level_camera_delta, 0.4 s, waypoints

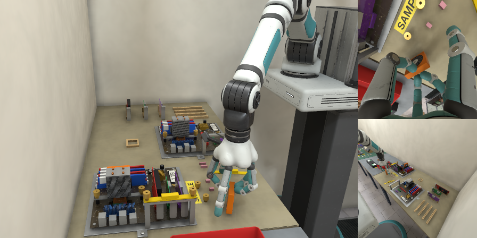R 143 471 676, 0 100 0, 98 0 -18, 13, tips 0 -15 132, 92 -30 144, 8 12 133, -8 12 132, -93 -30 144. Base. Camera 1332, 0 38 93, 100 -1 0

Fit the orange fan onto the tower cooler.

R499412506500500500487t500507495i497502502m498492494r502493495l500500500 B500500500
